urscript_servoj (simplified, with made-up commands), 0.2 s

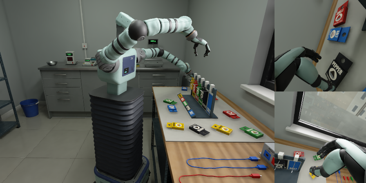R joints 123 45 -89 80 -104 70 -126, 566 12 431, 2 34 -94, 100 0 3, 34, tips 12 16 104, 18 63 105, 3 63 105. L joints 48 90 -73 79 67 -30 39, 495 617 81, 2 31 -95, -99 -11 -6, 71, tips 12 3 104, 18 -81 105, 4 -81 105. Torso joints 300. Base. Camera 650 -1030 538, -41 85 -33, 90 43 0
right: servoj([2.1457, 0.7833, -1.5571, 1.4013, -1.8064, 1.2143, -2.2073])
right: rq_move(146)
right: set_thumb([0.012, 0.016, 0.104])
right: set_index([0.018, 0.063, 0.105])
right: set_middle([0.003, 0.063, 0.105])
left: servoj([0.8442, 1.5705, -1.2656, 1.3840, 1.1727, -0.5315, 0.6814])
left: rq_move(31)
left: set_thumb([0.012, 0.003, 0.104])
left: set_index([0.018, -0.081, 0.105])
left: set_middle([0.004, -0.081, 0.105])
set_torso([0.300])
set_base([0.000, 0.000, 0.0000])

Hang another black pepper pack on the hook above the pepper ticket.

right: servoj([2.1435, 0.7841, -1.5575, 1.4045, -1.8074, 1.2124, -2.2046])
right: set_index([0.018, 0.062, 0.105])
left: servoj([0.8707, 1.4860, -1.2828, 1.1950, 1.4378, -0.5444, 0.4532])
left: set_thumb([0.013, 0.002, 0.104])
set_torso([0.302])
set_base([0.000, 0.000, 0.0004])
